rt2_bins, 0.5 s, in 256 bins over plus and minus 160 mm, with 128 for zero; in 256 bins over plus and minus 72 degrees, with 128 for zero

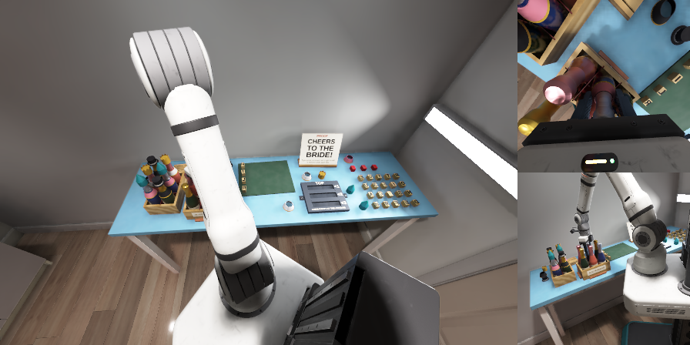R 429 -210 135, 0 0 -100, -9 -100 0, 44. Base. Head -57 49. Camera -33 84 765, 36 -55 -75, -84 -55 0

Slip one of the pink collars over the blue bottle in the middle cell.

0 128 128 127 128 128 128 131 128 128 128 128 128
